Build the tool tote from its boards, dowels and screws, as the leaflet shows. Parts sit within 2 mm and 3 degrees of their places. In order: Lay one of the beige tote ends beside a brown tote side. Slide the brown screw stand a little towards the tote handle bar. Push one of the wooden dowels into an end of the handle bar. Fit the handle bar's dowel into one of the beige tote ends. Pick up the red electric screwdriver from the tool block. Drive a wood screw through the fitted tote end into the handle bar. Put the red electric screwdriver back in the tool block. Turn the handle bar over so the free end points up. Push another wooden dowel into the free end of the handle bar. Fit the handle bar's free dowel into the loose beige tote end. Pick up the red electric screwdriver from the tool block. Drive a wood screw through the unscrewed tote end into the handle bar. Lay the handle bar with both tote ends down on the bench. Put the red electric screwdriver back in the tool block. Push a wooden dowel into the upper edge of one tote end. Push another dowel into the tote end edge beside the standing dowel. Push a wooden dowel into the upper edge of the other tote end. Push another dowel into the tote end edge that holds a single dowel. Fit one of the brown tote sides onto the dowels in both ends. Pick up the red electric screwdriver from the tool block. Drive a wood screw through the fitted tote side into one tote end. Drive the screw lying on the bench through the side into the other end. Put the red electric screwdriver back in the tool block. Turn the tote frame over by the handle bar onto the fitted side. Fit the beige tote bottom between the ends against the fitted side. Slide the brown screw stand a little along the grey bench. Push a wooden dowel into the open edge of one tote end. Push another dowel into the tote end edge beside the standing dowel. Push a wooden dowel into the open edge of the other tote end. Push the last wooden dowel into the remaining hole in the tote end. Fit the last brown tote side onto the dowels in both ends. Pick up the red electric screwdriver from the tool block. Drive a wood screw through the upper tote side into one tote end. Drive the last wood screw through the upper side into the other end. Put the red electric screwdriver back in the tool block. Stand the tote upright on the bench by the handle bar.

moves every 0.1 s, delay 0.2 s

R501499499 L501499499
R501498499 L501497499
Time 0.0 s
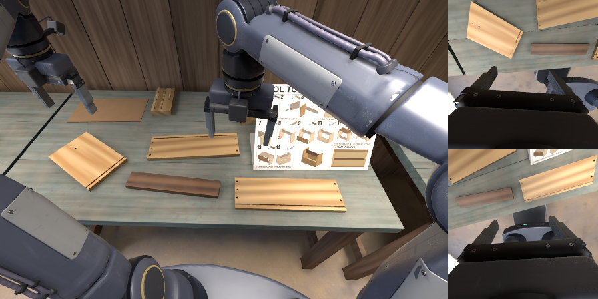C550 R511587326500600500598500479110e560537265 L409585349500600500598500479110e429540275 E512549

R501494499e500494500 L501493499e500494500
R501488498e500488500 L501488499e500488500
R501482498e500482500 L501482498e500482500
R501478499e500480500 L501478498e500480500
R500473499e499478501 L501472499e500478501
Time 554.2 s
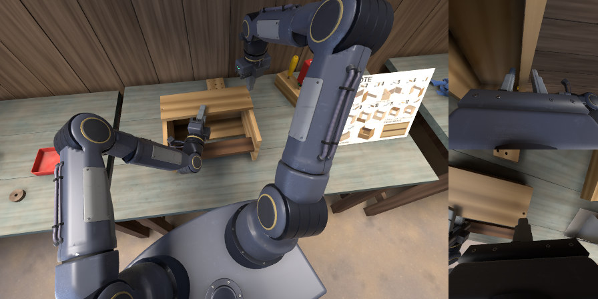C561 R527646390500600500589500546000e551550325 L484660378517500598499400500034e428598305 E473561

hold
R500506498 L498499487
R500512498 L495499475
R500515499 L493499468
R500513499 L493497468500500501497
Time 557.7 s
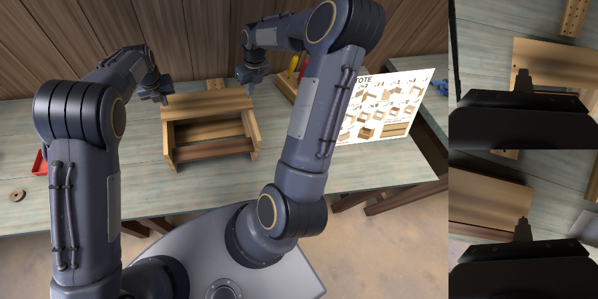C561 R527652390500600500589500546000e551552328 L448650376504598517598493517000e453563293 E473561

L492504500489510503500
L495508498493506502500
L498506498496503501500
L499501498499501500500
hold
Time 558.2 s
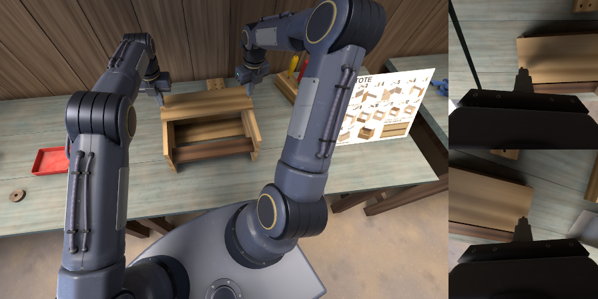C561 R527652390500600500589500546000e551552328 L445652377500600500600500502000e451576300 E473561

hold
hold
R499506499 L500507499
R499513500 L500514500
R500513499 L500514500
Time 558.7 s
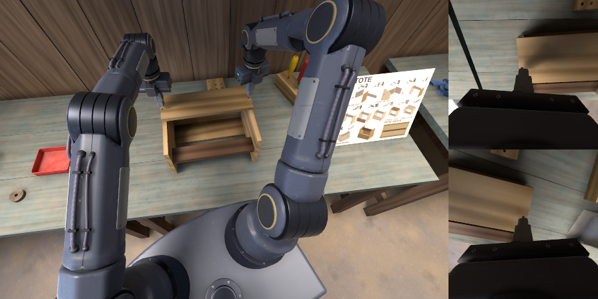C561 R527653390500600500589500546000e551552328 L445653377500600500600500502000e451576300 E473561

R500509499 L500509499
R500508498 L500509497
R500509498 L499511498
R500511498 L499514498
R500515498 L499518498
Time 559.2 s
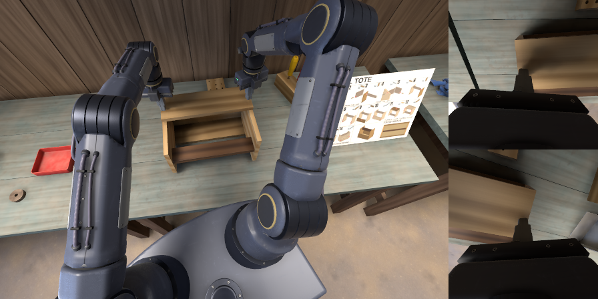C561 R527659391500600501589500546000e550554331 L445659377500600500600500502000e451579302 E473561

R500518498 L499522498
R500521498 L499524498
R500521498 L499525498
hold
hold
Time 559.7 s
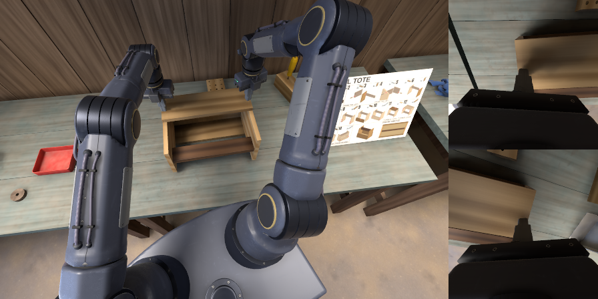C561 R527660393500600501589499546000e549556334 L445660379500600502600500502000e450580304 E473561

R500509498 L499513498
R500498498 L499501498
R504485498499502501500 L497488495499499500500
R509474499500505501500 L494477490500497500500
R520474497501510500500 L488476479501495500500
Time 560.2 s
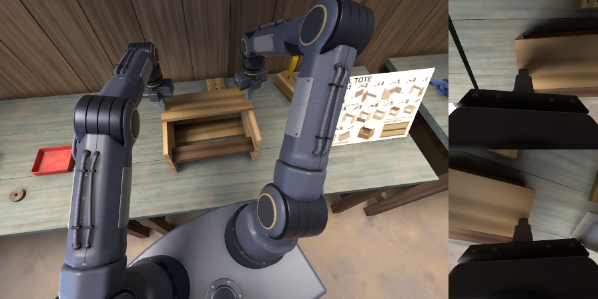C561 R528657391500600499589500545000e550554329 L445658376501600499600499503000e450578301 E473561

R533480498501514500500 L482486469501492500500
R545483500500517500500 L475492460500490501500e496463477
R554480501500519500500 L468492451500488501500e494461472
R558479500500519500500 L465491446500488500500e490463469
R558479500500518500500 L464492444500488500500
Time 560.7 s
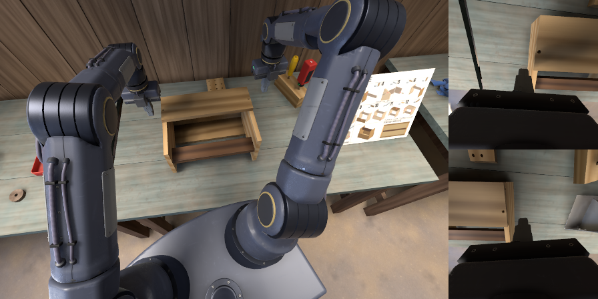C561 R547646391500600500598500521000e557549323 L434651360500600500598500518000e448559289 E473561

R549482500500516500500 L465493445500489500500
R542485501500514499500 L465493445499490500500
R539486500500512499500 L468493450499491500500
R539485500500513500500 L472493456499491500500
R548483500501516500500 L476494462500492500500
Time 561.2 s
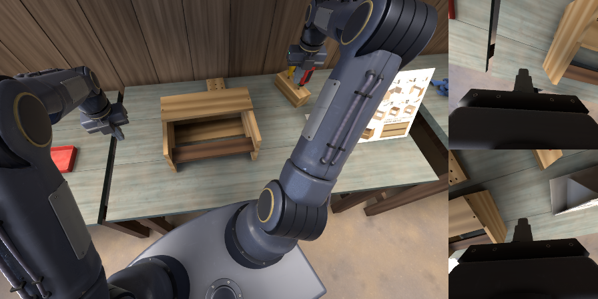C561 R572637392500600500600500492000e563549320 L416647332500600501593500537000e440543272 E473561

R553481501501518500500 L478495465500495500500
R555481500500519500500 L473494458500497500500
R548483500500518500500 L468493450499498500500e487488470
R536486499500515499500 L465492446e486488467
R524490500500511499500 L464492445
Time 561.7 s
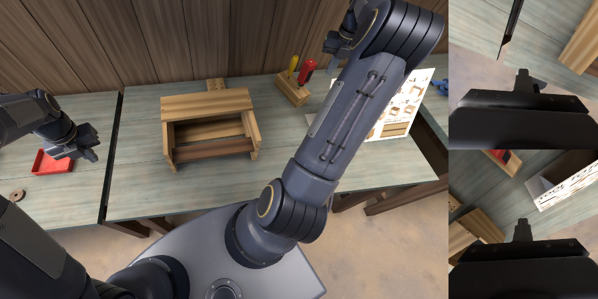C561 R599628393499600500592501461000e569553322 L402643311500600501589499545000e433536257 E473561

R511495499500505500500 L467493449
R503499499501502500500 L471494454
L479495465
R499499499 L485497476
L492498488
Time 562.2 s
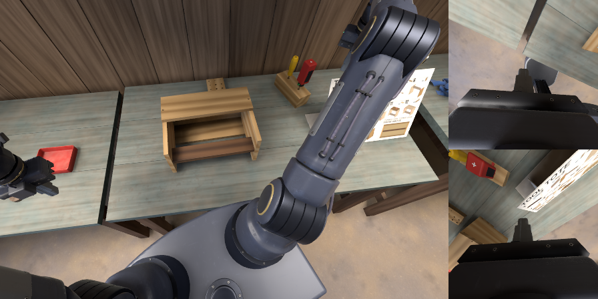C561 R606626393500600501587501452000e571555323 L386640286500600501589499546000e426532240 E473561

L497499496
hold
hold
hold
hold
hold
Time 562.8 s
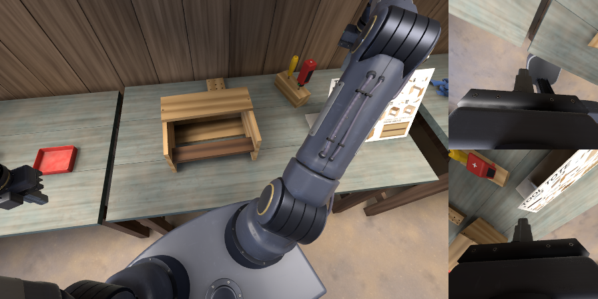C561 R606626393500600501588501452000e571555323 L384640283500600500589500545000e425532238 E473561

L499501499
hold
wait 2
B502496503
B506485513
B512471526
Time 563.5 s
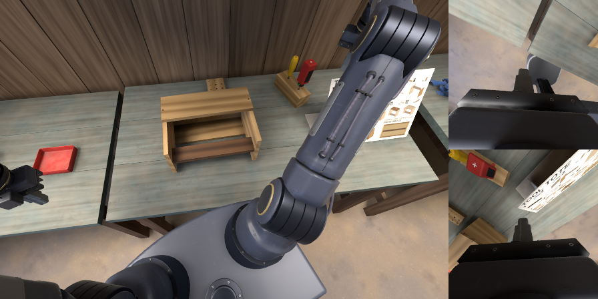C561 R606626393500600501588501452000e571555324 L384640284500600500589500545000e425532238 E473561

B518459536
R503502502499500500500 B521453541
B520454540
B517461534
B511474523
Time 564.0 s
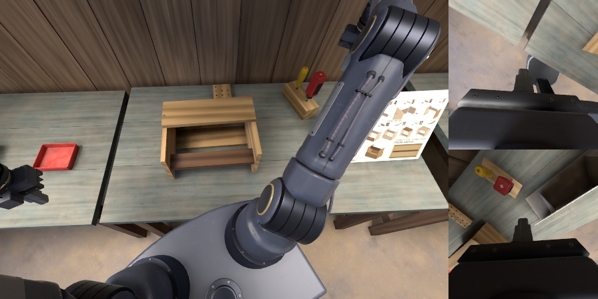C561 R605626393500600500588500452000e571556326 L384640284500600500589500545000e426532239 E473561

L498500496
hold
hold
hold
hold
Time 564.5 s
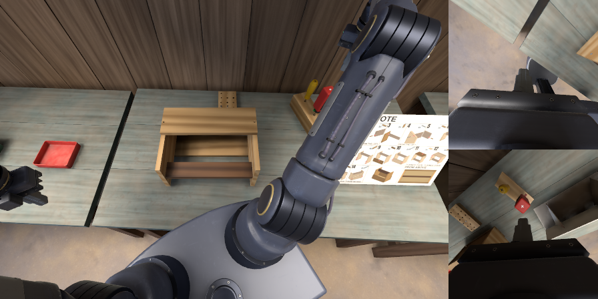C561 R605625393500600501588500452000e571555323 L384640283500600500589500546000e425532238 E473561

hold
hold
R499499498500501500513
R499502499500505500500
R499506500500510500527
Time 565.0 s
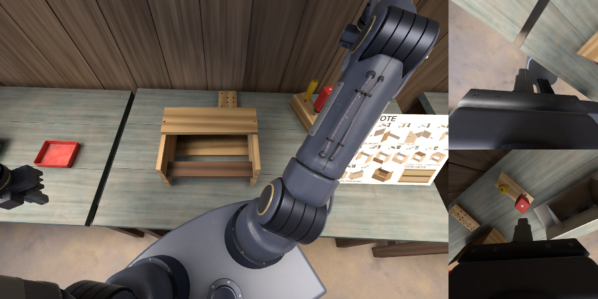C561 R606626393500600500588500452000e571556323 L384640284500600500589500545000e425532238 E473561

R499508499500513500500
R499509499500515500536
R500510499500515500500
R499511500500514500521
R499512500500514500500
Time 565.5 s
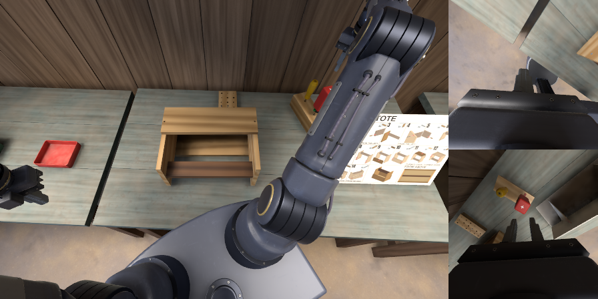C561 R605630394500600500576500434040e571557325 L384640284500600500589500545000e425532238 E473561

R499511500500515500511
R499511500501515500500
R498511500501515500500
R499511499500514500500
R499510499500514500500
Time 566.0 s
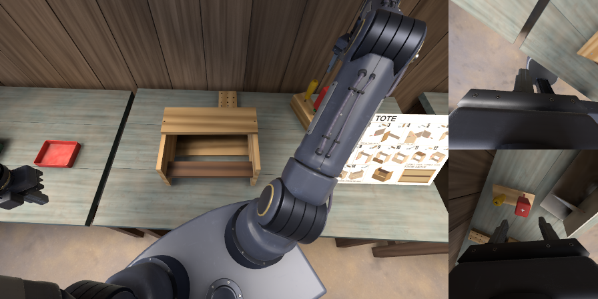C561 R605637394500600500555500417065e570558327 L384640283500600500589500545000e425532238 E473561

R499509500500514500500
R499509500500513500500
R500512499500509500500
R500514499500505500500
R500510498
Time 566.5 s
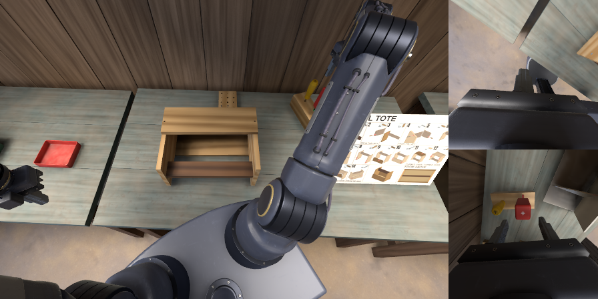C561 R605643395500600500533500405065e569560329 L384640283500600500589500545000e425532238 E473561

hold
hold
hold
hold
R500510500
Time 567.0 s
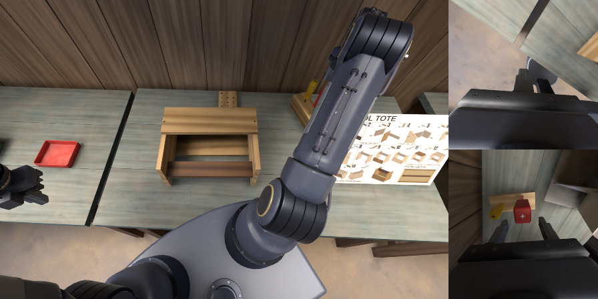C561 R605646395500600500530500405065e569561330 L384640283500600500589500545000e425532238 E473561

R501522500500501500500
R501534499500501501500
R502539500500501502500
R502536500
R501531500501501501500
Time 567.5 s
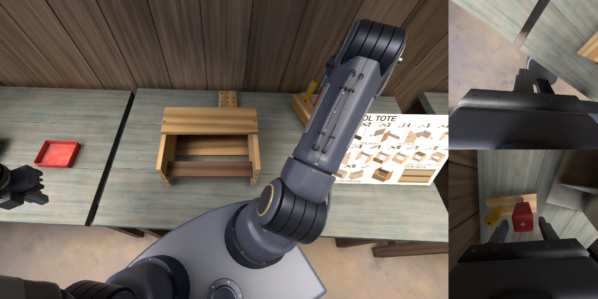C561 R605659395498600499529500404065e571567333 L384640283500600500589500545000e425532238 E473561

R500522499501501500500
R499516498
R499509498
R500502499
hold
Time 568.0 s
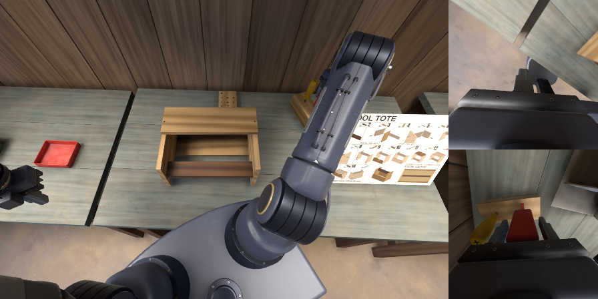C561 R606671395498600500528500404065e573573336 L384640283500600500589500545000e425532238 E473561

R500499499500500500460
R500499499500500500460
R500499499500500500460
hold
hold
R499498498500500500460
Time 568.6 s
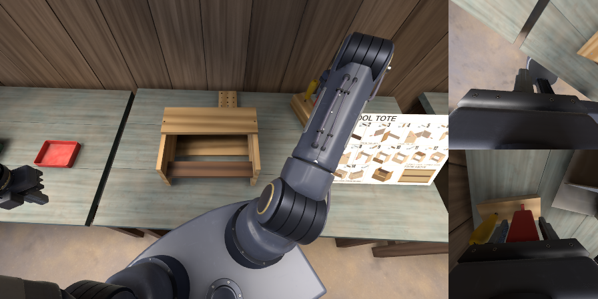C561 R606671395498600500528500404058e573573337 L384640283500600500589500545000e425532238 E473561

R499498499500500500490
R499498499500500500490
R499498499500500500490
hold
hold
hold
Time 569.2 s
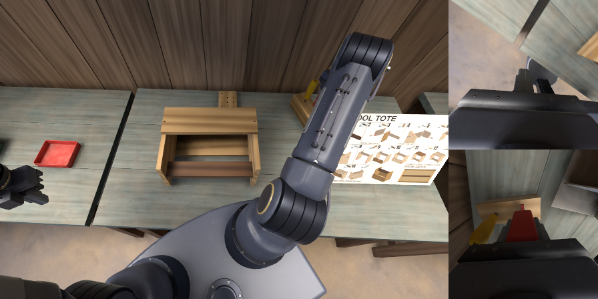C561 R606671395498600500528500404042e573573337 L384640283500600500589500545000e425532238 E473561

hold
R500488498
R500476498
R500467499
R500464499
R501464499
R500466499
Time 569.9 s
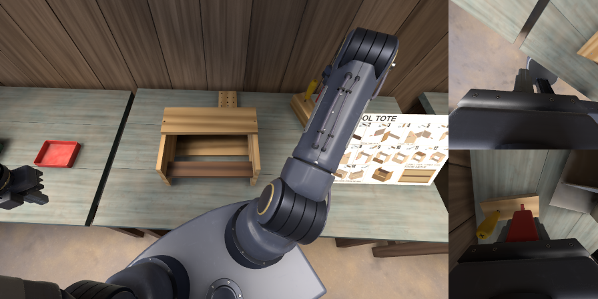C561 R606662395498600500528500404042e572568334 L384640283500600500589500545000e425532238 E473561

R496470500
R490473501
R478484503
R468495505
R455501508
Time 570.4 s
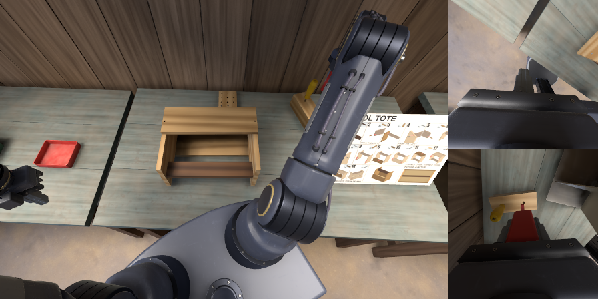C561 R603647396498600500528500404042e568562331 L384640283500600500589500545000e425532238 E473561

R446501510
R441501510501500499500
R441501510
R440501510
R444501509
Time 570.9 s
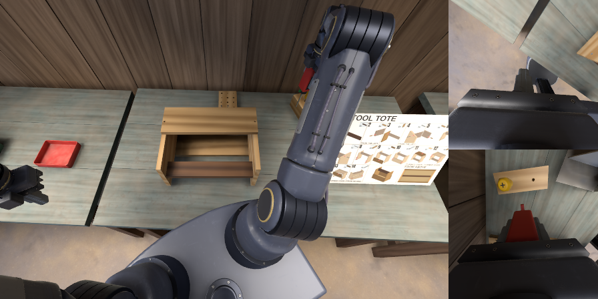C561 R577648401499600500528501404042e557558332 L384640283500600500589500545000e425532238 E473561

R452501508
R460501507
R463500506
R460500507
R453500508
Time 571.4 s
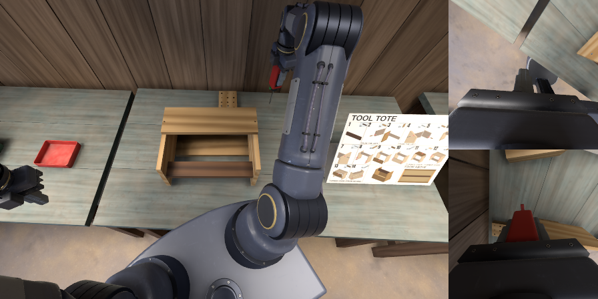C561 R551650406499600500528500404042e546558335 L384640283500600500589500545000e425532238 E473561

R445502509500500499500
R440502511
R442501511
R448501509
R456503507501500500500
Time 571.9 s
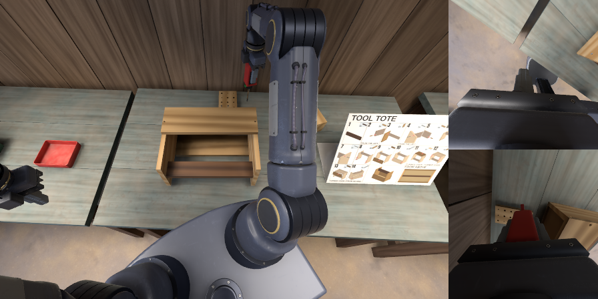C561 R524651412500600500528500404042e532564340 L384640283500600500589500545000e425532238 E473561

R475507504
R490511501
R499508499
R500502499
hold
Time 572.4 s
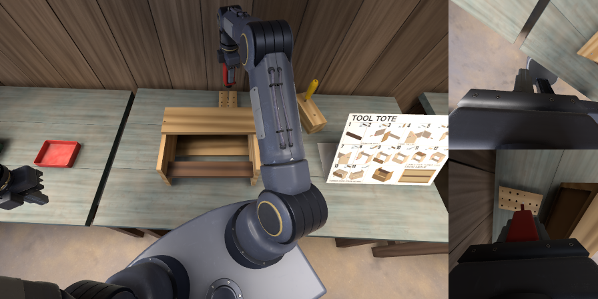C561 R508655415500600501528501404042e525570342 L385640283500600500589500545000e426532237 E473561

hold
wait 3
R502498499
hold
hold
hold
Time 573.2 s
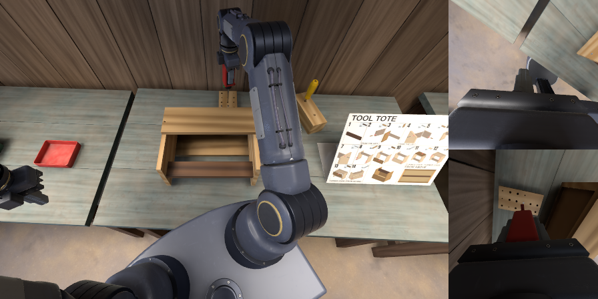C561 R508656415500600501528501404042e525570342 L384640283500600500589500545000e425532238 E473561

R501504499
R501510499
R502513499
R502510499
hold
